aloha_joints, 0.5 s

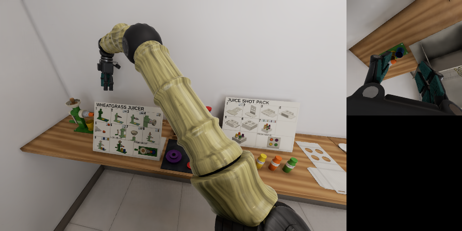R joints 125 5 1 44 12 -80 -91, 999 -230 321, 2 26 -97, -100 7 0, 70. Torso joints 649. Base. Head -39 34. Camera 119 -56 636, 64 -52 -56, -63 -78 0
[2.186, 0.081, 0.010, 0.776, 0.213, -1.405, -1.595, 0.62, 0.649, 0.000, 0.000, 0.000, -0.684, 0.599]

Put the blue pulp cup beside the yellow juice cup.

done
